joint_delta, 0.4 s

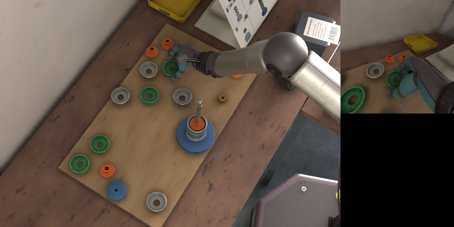R joints 23 73 -9 76 1 -15 55, 661 -315 32, 46 19 -87, 36 -93 0, 43, tips 15 6 125, 15 84 125, 7 44 74, -10 40 66, -22 39 59. Torso joints 785. Camera 515 514 1500, 7 -41 -91, -98 -20 1

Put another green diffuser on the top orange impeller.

R501508500495501497500480t500504500i500493500m500500500r500500500l500500500
